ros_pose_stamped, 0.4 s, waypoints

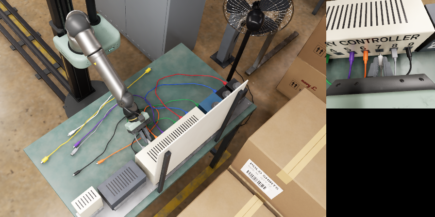R 729 -130 963, 68 0 -73, 0 -100 0, 11. Camera 1180 -584 2336, -33 39 -86, 68 73 7
pose: {position: {x: 0.7292, y: -0.1305, z: 0.9627}, orientation: {x: -0.931, y: -0.002, z: -0.366, w: 0.001}}
gripper: {position: 0.0113}

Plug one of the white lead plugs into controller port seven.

pose: {position: {x: 0.7319, y: -0.1290, z: 0.9592}, orientation: {x: -0.931, y: -0.001, z: -0.365, w: 0.000}}
gripper: {position: 0.0000}
